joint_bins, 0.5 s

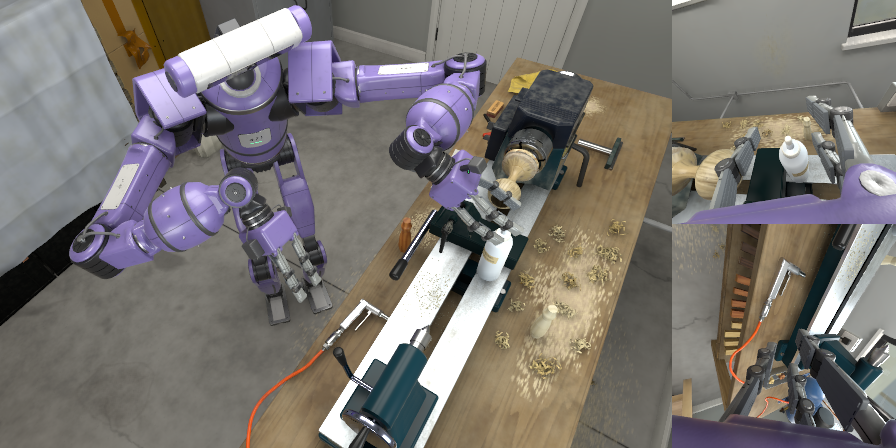R joints 92 55 -45 128 -123 90 -49, 571 11 208, 56 28 -78, 53 60 60, 24. L joints 80 93 -38 120 -139 103 89, 614 451 315, 55 67 -50, 77 -64 0, 73. Torso joints 422. Camera 1079 -7 1050, -60 13 -79, 28 96 -6

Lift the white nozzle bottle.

128 128 128 128 128 128 128 48 102 121 117 133 106 116 151 146 128
